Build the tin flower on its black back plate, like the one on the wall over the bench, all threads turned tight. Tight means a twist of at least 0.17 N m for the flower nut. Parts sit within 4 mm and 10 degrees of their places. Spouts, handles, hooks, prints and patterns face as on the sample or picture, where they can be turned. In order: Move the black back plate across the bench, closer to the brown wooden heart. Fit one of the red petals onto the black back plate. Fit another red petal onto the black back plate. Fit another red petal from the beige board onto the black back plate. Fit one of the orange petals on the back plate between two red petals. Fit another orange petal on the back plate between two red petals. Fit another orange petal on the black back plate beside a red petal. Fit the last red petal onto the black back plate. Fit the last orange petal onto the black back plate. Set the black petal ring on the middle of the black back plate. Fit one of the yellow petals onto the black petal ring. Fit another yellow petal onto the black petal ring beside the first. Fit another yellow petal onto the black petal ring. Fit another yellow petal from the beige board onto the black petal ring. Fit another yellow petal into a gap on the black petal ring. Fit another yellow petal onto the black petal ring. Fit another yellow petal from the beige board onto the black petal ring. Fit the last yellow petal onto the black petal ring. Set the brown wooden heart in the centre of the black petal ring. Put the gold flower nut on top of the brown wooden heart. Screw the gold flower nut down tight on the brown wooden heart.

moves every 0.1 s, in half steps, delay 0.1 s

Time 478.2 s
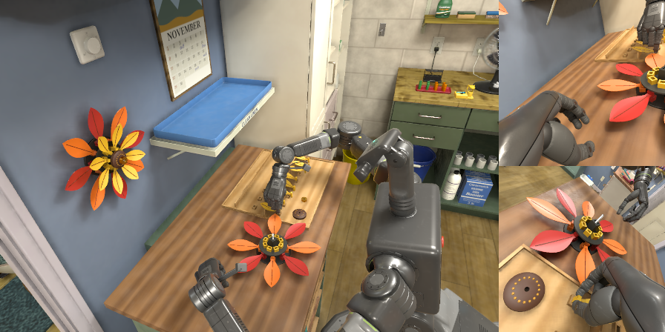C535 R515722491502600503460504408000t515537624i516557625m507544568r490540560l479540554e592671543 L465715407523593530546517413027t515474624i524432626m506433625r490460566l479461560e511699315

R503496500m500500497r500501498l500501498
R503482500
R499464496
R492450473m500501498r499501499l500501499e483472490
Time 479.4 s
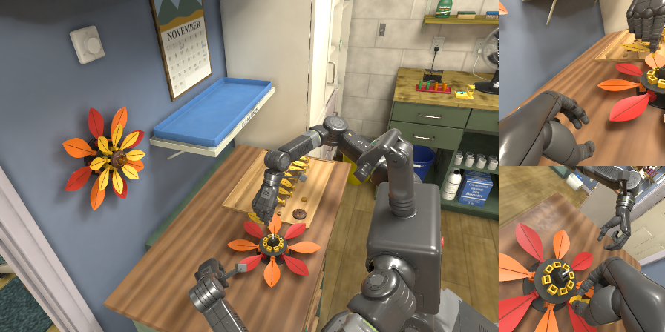C535 R503705456496600503454501411000t515537624i516557625m507545563r490542556l478541551e572657531 L465715407523593530546517413027t515474624i524432626m506433625r490460566l479461560e511699315

R490510463500502503500
R497510482
hold
hold
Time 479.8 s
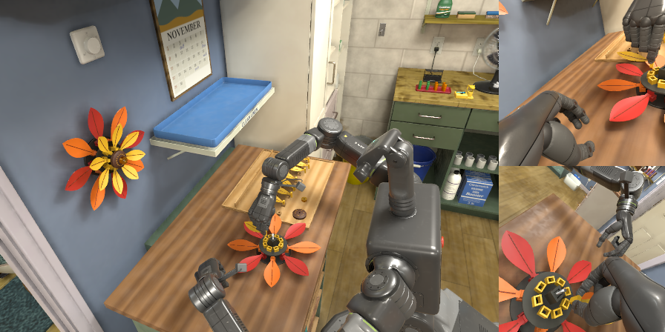C535 R500707448495600503454500411000t515537624i516557625m507545563r490542556l478541551e566656525 L465715407523593530546517413027t515474624i524432626m506433625r490460566l479461560e511699315

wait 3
R502496503
hold
R502498503
hold
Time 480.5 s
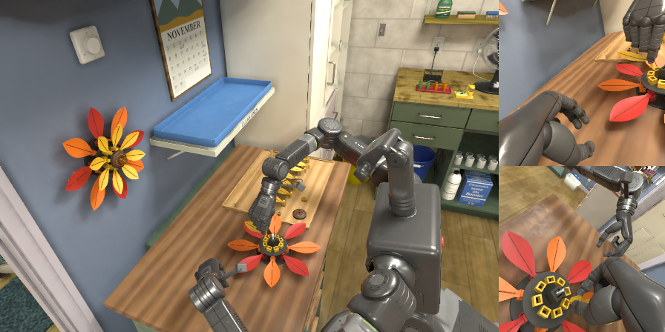C535 R500707449495600502454500411000t515537624i516557625m507545563r490542556l478541551e566657525 L465715407523593530546517413027t515474624i524432626m506433625r490460566l479461560e511699315

hold
hold
R503500500498500501500
R504502502497502502500
R504506502494504505500
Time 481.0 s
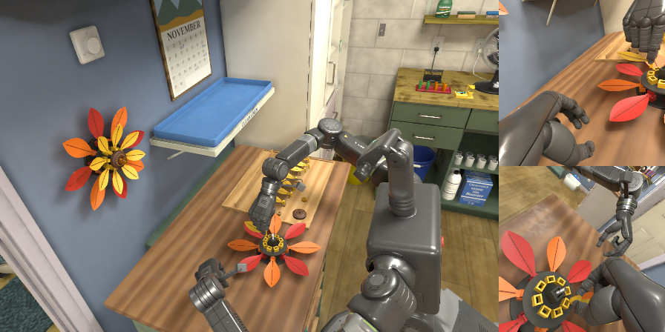C535 R500707449495600502454499411000t515537624i516557625m507545563r490542556l478541551e566657526 L465715407523593530546517413027t515474624i524432626m506433625r490460566l479461560e511699315

R504506502494504505500
R504508502494502502500
R502508503
R501508502
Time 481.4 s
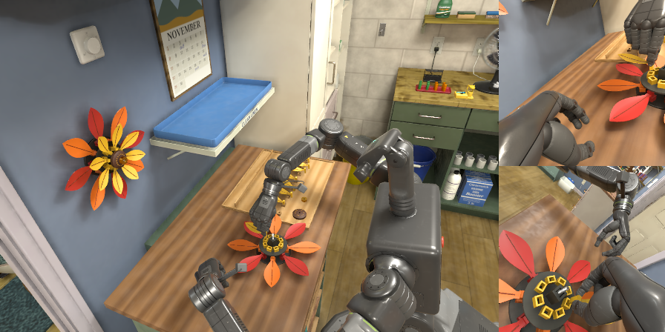C535 R500709449493600498452495413000t515537624i516557625m507545563r490542556l478541551e568659528 L465715407523593530546517413027t515474624i524432626m506433625r490460566l479461560e511699315

R503506500
R503506500
R503506500
R503508500
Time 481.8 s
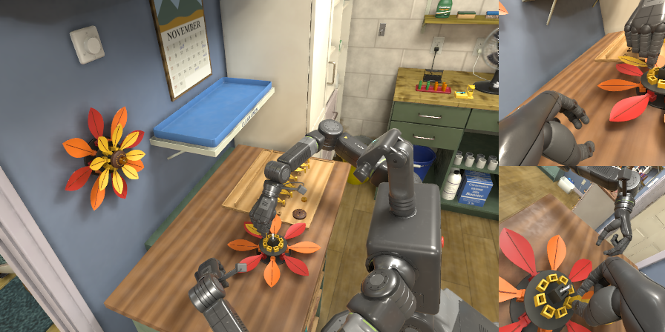C535 R500711449493600498452494413000t515537624i516557625m507545563r490542556l478541551e568660528 L465715407523593530546517413027t515474624i524432626m506433625r490460566l479461560e511699315

R503508500
R503508500e499498498
R503508500501498502500
R503506500
